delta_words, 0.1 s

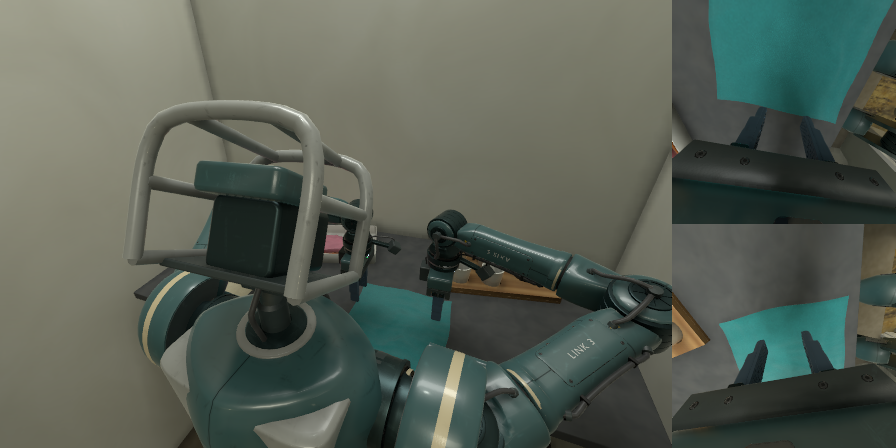R 203 541 553, 1 100 0, -39 0 -92, 48. L 25 543 628, 0 100 0, -40 0 -92, 48. Base. Camera 635, -3 49 87, 100 6 0

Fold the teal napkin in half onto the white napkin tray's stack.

R down 21 away 1 tipaway 0 L down 21 tipaway 0 B500500500
